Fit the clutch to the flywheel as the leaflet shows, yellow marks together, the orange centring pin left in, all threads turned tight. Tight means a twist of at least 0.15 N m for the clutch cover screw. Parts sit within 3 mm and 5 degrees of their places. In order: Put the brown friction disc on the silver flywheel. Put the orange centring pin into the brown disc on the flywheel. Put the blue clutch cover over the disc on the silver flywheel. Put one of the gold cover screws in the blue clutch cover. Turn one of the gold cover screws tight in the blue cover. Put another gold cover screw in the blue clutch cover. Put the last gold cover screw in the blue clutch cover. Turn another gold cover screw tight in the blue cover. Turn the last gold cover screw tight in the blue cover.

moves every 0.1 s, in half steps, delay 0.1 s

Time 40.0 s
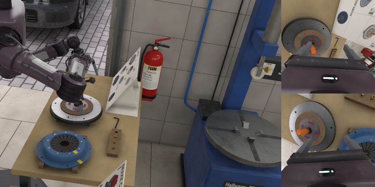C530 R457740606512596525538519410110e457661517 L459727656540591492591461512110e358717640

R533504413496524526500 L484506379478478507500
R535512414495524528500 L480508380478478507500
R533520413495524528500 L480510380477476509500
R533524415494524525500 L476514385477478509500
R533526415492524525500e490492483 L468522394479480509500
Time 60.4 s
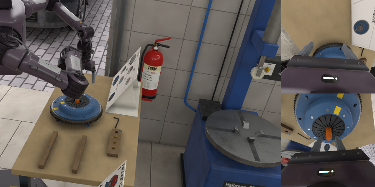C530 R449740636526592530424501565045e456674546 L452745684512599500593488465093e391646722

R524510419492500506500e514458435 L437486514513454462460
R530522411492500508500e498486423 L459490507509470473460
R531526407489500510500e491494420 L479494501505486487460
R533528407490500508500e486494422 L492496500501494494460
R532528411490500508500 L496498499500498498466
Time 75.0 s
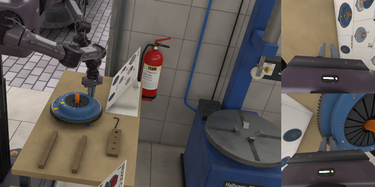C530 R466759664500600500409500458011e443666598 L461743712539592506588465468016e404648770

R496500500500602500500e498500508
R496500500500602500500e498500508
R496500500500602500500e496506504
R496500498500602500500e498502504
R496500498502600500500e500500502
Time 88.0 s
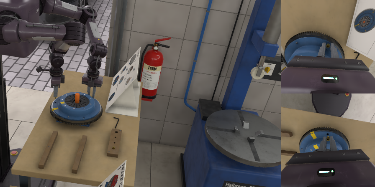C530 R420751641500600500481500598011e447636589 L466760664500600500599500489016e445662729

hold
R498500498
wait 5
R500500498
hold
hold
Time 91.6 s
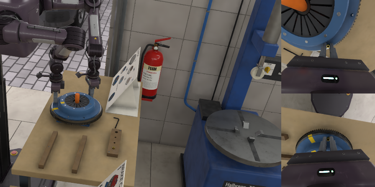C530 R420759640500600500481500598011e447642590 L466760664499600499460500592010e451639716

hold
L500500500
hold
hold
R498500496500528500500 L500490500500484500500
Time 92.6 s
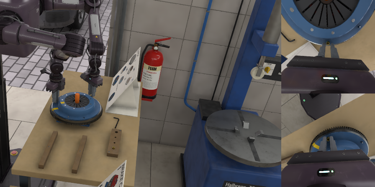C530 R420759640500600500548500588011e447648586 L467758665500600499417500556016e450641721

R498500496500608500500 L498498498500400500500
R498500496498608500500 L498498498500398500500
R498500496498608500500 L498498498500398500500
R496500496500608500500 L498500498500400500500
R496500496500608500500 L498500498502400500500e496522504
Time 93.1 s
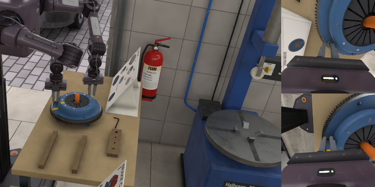C530 R420759640500600500600500504011e445657579 L467758665500600499407500463016e448650726

R496500496500608500500 L498498496502398500500
R496500496500608500500e491524486 L498498496500398500500
R496500496498608500500e498506500 L496498498500400500500
R496500496498608500500e500502498 L498498500500400500500
R496500496500608500500e502494498 L498498500500398500500
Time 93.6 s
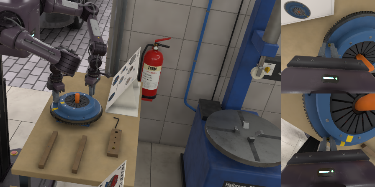C530 R420759640500600500554500416011e443664576 L467757665500600500479500402016e447656728

R496500496500608500500e500500496 L498500498502400500500
R496500496500608502500e498502498 L498500498502400500500
R496500496500608502500e498502498 L498498496500398500500
R496500498500608500500e500498500 L496498498500398500500e496512500
R496500498500608500500e500500500 L496498500502400500500e502498496
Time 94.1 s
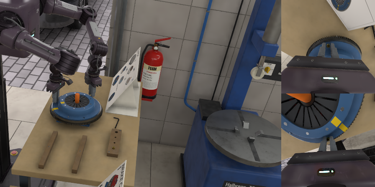C530 R420759640500600501456501410011e443664575 L467758665500600500570500428016e444663730

R496500498500608500500e498506496 L498498498502404500500
R496500498500608500500e500502500 L496498494500428500500e502500494
R496500498500606502500e500502498 L494500492500454500500e506488492
R496500498500590502500e502492502 L496506494500478500500e506494490
R496500498500568500500 L496514498500494500500
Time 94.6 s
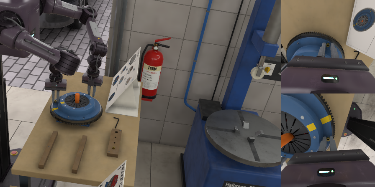C530 R420759640500600500400500490011e443664575 L466758664500600500599500488016e445662729

R496500498500538500500 L498510498
L498502498
hold
R496500498500500500510 L496498498500500500483
R496500498500500500506
hold
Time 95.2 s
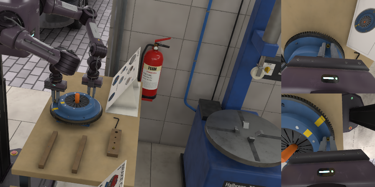C530 R420759640501600500401501515011e443664576 L466760664500600500599500489016e445663728

hold
L498500500
hold
hold
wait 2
R498494500 L498500500500528500500
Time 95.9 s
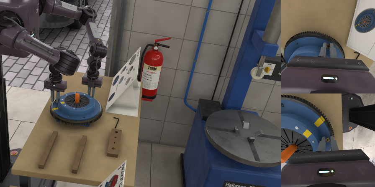C530 R420759640500600500401500514017e443665575 L466760664500600500599500489010e445663729

R496486500e506484502 L498500500500558500500
R496472498500498500500e512462505 L498500500500582500500
R498458494500496500507e512450502 L498500500500598500500
R511452478500482500500e507446476 L498500500500604498500
R528458457500464500500 L498500500500606498500
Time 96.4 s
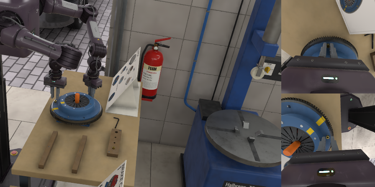C530 R420752639500600500401500511017e445658576 L466760664500600500569500428010e446659727

R547472432500446500500 L498500500500606500500e511472486
R563486415500430500500 L498500500502606500500
R576494413500422500500 L496500500502606498500
R585496418500420500500e469452431 L496500502500606500500
R591496428498420500500 L496500502500606500500
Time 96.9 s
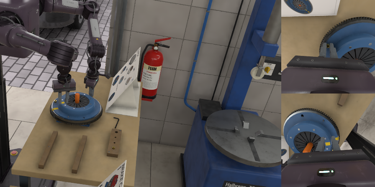C530 R437747618500600501412500452024e440644555 L466760664501600500474500403010e449652724

R597498434500418500500 L496500502500606500500
R597502436500418500500 L496500502500606500500
R597508434500420498500e489500482 L498500504500606500500e506484490
R595516436500420498500e496508490 L498500504500606500500e502498496
R595524436500418500500e506512508 L498500504500606500500e502500496
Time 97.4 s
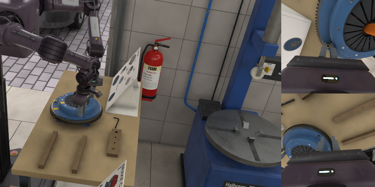C530 R467749597500600501478501402024e434637545 L466760663500600500402500482010e450645721

R596528440500418500500e513518519 L498500504500606500500e500502494
R594532440500420498500e517528521 L498500504500606500500
R596530440500420498500e519540531 L498500504500606500500e505484484
R594532438500420498500e526546543 L500500504500604498500
R584538445500422498500e526556553 L500500504500588498500
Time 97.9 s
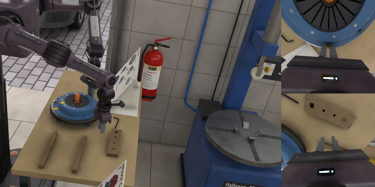C530 R494758579499600501552501415024e439645552 L466760664500600499433500575010e451641718

R574538453500430498500e525558565 L500500504502566500510
R551534468500448498500e518556559 L500500504502538500506
R529524485498466498500e508546548
R510512496498484498500
hold
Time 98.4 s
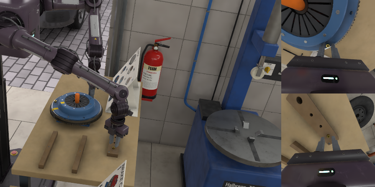C530 R507767571499600500583501444024e442656563 L466760664499600500461499592018e452639716

hold
hold
R496498500500500500500
hold
hold
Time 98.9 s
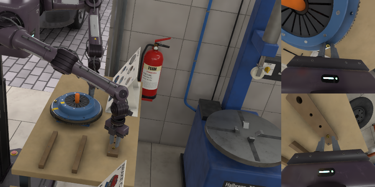C530 R507766570500600500583500444024e442657563 L466760664499600500460499592016e452639716

L498498500
hold
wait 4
R494496502
hold
hold
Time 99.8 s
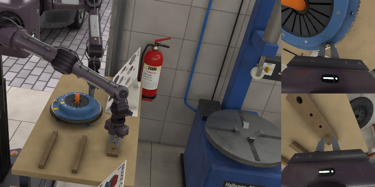C530 R507766571499600500583500444024e442656563 L466760664499600500460499592016e452639716

hold
R494500502 L500490504500484500500
R494504502 L502484508500464500500
R494512502 L500488506500436498500
R496516502 L498496504500412498500
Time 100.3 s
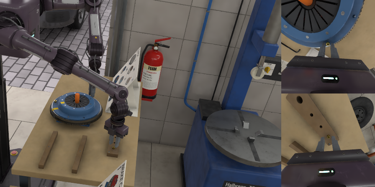C530 R506767571500600500583500444024e442657563 L467758665500600500443500582016e451638718

R496516502 L498498502500402500500
R496514502500500500476 L498498500500400500500
R494510500 L498500500500398500500
L498500500500398500500
L498498502500400500500
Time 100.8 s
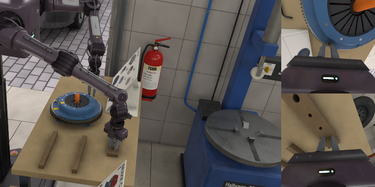C530 R506772571499600500583501444013e442661566 L467758665500600500400500501016e450646724

L496498500500400500500
L498500500500398500500e494522508
L498500500500398500500
L498498500500400500500
L498498502500400500500
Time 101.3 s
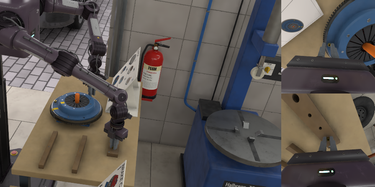C530 R506771571499600500583501444011e442660566 L467758665500600500444500417016e448653727

L498498502502400500500
L498500500502398500500
L498500500500398500500e496516500
L496498500500400500500
L498498500500400500500
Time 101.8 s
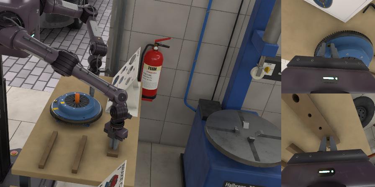C530 R506771571499600500583501444011e442660566 L467758665500600500546500411016e445660729

L498500502500400500500
L498500500502398500500e500508496
L496498500502404500500e506498490
L496498496500428500500
L494498494500454500500e504498494
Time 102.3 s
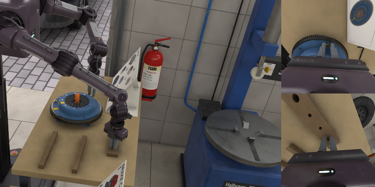C530 R506771571499600500583500444011e442660566 L467758665500600501596500474016e444663730

L494498498500476500500
L498498498
hold
hold
R494490500 L498508502
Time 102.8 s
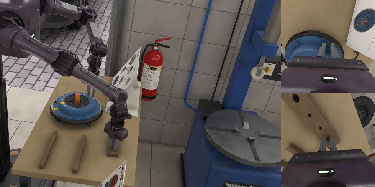C530 R506771571499600500583500444011e442660566 L466758664500600500599500489016e445663729

R494480500 L498514502500500500483
R492462504500496500500 L496510502
R486444509500490500500 L496502500
R471430523500472500500e492448462
R457426536500450500500e486444459 L498498500500506498500
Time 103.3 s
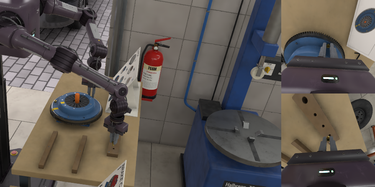C530 R505762573500600500587500450011e442654561 L466760664500600500599501489012e444664729

R442434550500432502500e489442470 L498498500500528498500
R431446563500420502500 L498498500500554500500
R423464571500416500500 L498498500500580500500
R417482575500414502500 L498498500500598500500e510476492
R415496578500414502500 L498498500500604500500
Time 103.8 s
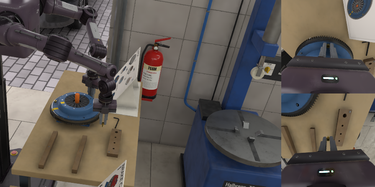C530 R487748589500600500598500519011e438637551 L466760664500600501582500443011e445662728

R415502580500416500500 L498498500500606500500
R417508577500420500500 L498498500500606500500e510474490
R425510569500426500500 L498498500498606500500
R444512550500444502500 L498498500500606500500
R465508531500466502500 L496498502500606500500e511470482
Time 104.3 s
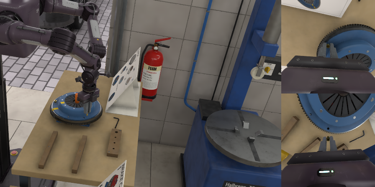C530 R466750610500600499558500582011e440632557 L466760664500600500494500400011e448655726

R483504515502484500500 L496498502500606500500
L498498502500606500500
L498498502500606500500
L498498502500606500500
L498498504500606500500e503488488
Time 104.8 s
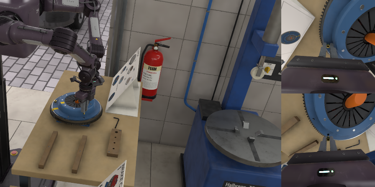C530 R463751612500600500548500588011e441632560 L466760664500600500412500453011e450647722

L498498504500606498500e500504500
L498498504500606498500e500504498
L498498504500606500500e500502498
L500498504500606500500
L500498504500602500500
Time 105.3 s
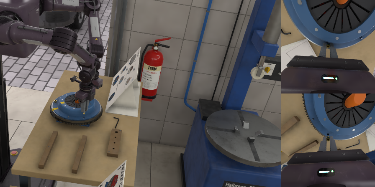C530 R463751612500600500549500587011e441632560 L466760664499600499414500552011e450645721

L500498504502588498500
L500498504502568498510
L500498504502538498505
hold
L500498502500500500500
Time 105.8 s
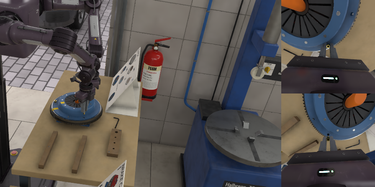C530 R463751612500600500549500587011e441632560 L466760664500600500461500592011e451640717

hold
hold
hold
hold
hold
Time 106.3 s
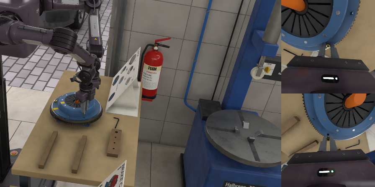C530 R463751613500600500549500587011e441632560 L466760664499600500461500592016e451640717

hold
hold
hold
R498500500
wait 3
R498508500 L500490504500484500500
R500518500 L502482508500464500500
R498524498 L502486506500436500500
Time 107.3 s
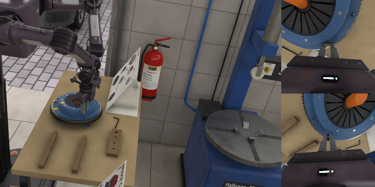C530 R463752612500600500549500587011e442633560 L467759664499600500452500588016e451640718

R498524498 L498494502500412500500
R498524500 L498500500502402500500
R498520500 L498500498502400500500
R498512500 L498498498500398500500
R498506500 L498498500500398500500
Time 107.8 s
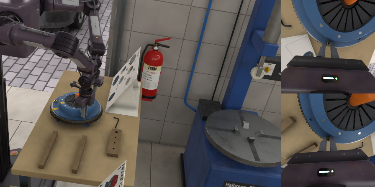C530 R463759612500600500549500587011e443638562 L467758665499600500402499521016e450646723

L498500500500400498500
L498500500500400498500
L498498500500398500500
L498498500500398500500
L498500500500400500500e496520500
